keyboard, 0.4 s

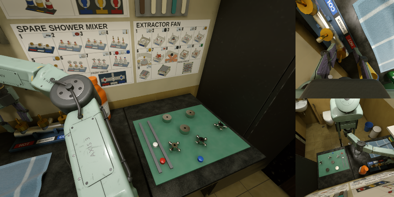R -519 369 368, 0 100 0, -23 0 -97, 49. Base. Head -13 34. Camera 488, 0 57 83, 100 0 0

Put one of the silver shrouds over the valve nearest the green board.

> d81 r8 s47 q3 z11
